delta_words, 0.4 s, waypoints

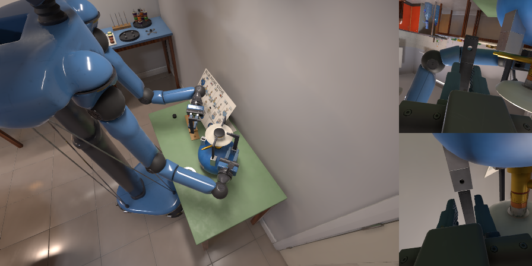R 143 827 488, 38 3 92, -92 0 38, 29. L -73 802 639, -19 31 -93, 98 2 -19, 19. Base. Camera 1046, -3 80 59, 100 4 0

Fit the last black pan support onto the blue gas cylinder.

R right 0 tipaway 0 L right 29 up 17 near 22 tipnear 7 cw 11 tipleft 1 close 9 B500500500
